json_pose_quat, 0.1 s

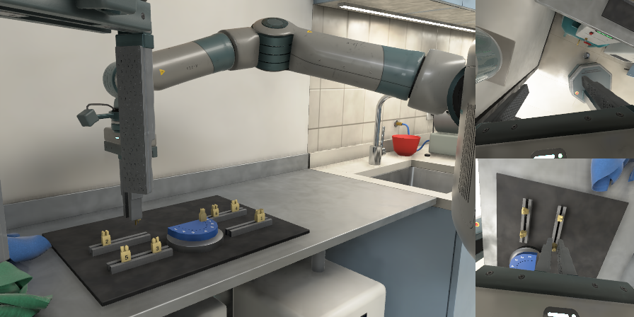R 700 9 76, 0 0 -100, 89 -46 0, 13. L 430 436 253, 0 0 -100, 0 -100 0, 128. Base. Camera 233 643 336, 35 -92 -19, -93 -36 0
{"right": {"position": [0.700, 0.009, 0.076], "rotation": [0.000, 0.853, 0.522, 0.001], "gripper": 0.013}, "left": {"position": [0.430, 0.436, 0.253], "rotation": [0.001, 1.000, 0.000, 0.000], "gripper": 0.128}, "base": [0.000, 0.000, 0.000]}

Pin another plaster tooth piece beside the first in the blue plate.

{"right": {"position": [0.675, -0.006, 0.103], "rotation": [0.000, 0.778, 0.629, 0.001], "gripper": 0.010}, "left": {"rotation": [0.000, 1.000, 0.000, 0.000]}}
